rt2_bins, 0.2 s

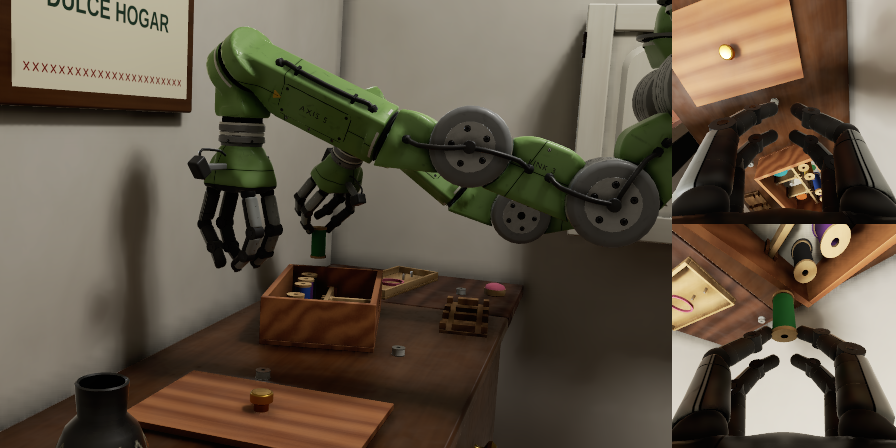R 689 -205 164, 45 -36 -82, 61 79 0, 24, tips 19 -19 146, 18 21 147, -18 15 145, -18 -13 145. L 639 246 169, 0 0 -100, 96 -29 0, 13, tips 18 14 146, 18 -15 146, -18 -15 146, -18 14 147. Base. Camera 213 1164 359, 30 -94 -14, -95 -31 5

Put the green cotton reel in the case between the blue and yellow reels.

0 123 165 132 128 128 128 235 128 128 128 128 128 128 128 128 128 128 128 128 128 128 128 128 128 128 230 128 128 128 128 128 128 128 128 128 128 128 128 128 128 128
